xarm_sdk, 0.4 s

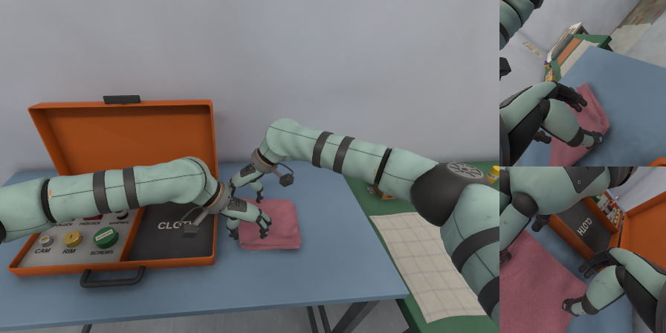R 573 -29 37, -1 -10 -99, 8 99 -10, 48, tips 13 9 104, 18 70 105, 3 70 105. L 470 -29 39, 0 -10 -99, 0 99 -10, 48, tips 12 -9 105, 18 -69 105, 4 -69 106. Base. Camera 166 -7 493, 76 -6 -64, -7 -100 1
right.set_servo_cartesian([573.5, -29.1, 36.9, -174.0, 0.2, 175.6])
right.set_gripper_position(510)
right.move_thumb(12.5, 8.9, 104.0)
right.move_index(18.0, 69.9, 104.8)
right.move_middle(3.2, 69.9, 104.9)
left.set_servo_cartesian([469.8, -29.2, 38.8, -174.0, -0.1, -179.7])
left.set_gripper_position(501)
left.move_thumb(12.5, -9.3, 104.6)
left.move_index(17.9, -69.4, 105.4)
left.move_middle(3.6, -69.5, 105.7)
base.move(0.0, 0.0, 0.0)

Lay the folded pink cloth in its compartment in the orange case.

right.set_servo_cartesian([572.8, -28.6, 12.9, -174.0, 0.2, 175.6])
right.set_gripper_position(511)
right.move_thumb(12.6, 8.6, 104.1)
right.move_middle(3.9, 69.7, 104.9)
left.set_servo_cartesian([469.3, -29.6, 13.7, -174.0, 0.0, -179.7])
left.move_thumb(12.5, -8.9, 104.6)
left.move_index(17.9, -69.6, 105.5)
left.move_middle(3.6, -69.0, 105.3)
base.move(0.0, 0.2, 0.0)
